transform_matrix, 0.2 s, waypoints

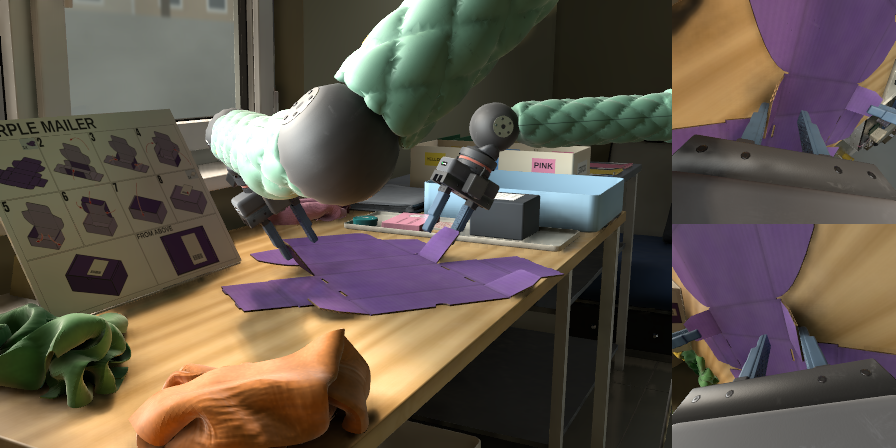R 645 148 52, 7 50 -87, -13 -86 -50, 41. L 684 412 52, -7 -49 -87, -13 -86 50, 41. Base. Camera -462 1002 338, 85 -49 -19, -50 -87 0
right matrix: 0.989 -0.130 0.071 0.645 -0.148 -0.856 0.496 0.148 -0.003 -0.501 -0.866 0.052; gripper: 0.041
left matrix: 0.990 -0.125 -0.071 0.684 -0.144 -0.857 -0.495 0.412 0.001 0.500 -0.866 0.052; gripper: 0.041
base: 0.000 0.000 0.000

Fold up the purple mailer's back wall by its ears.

right matrix: 0.989 -0.129 0.072 0.649 -0.148 -0.855 0.497 0.171 -0.002 -0.502 -0.865 0.060
left matrix: 0.990 -0.125 -0.072 0.680 -0.144 -0.856 -0.496 0.389 0.001 0.501 -0.865 0.060
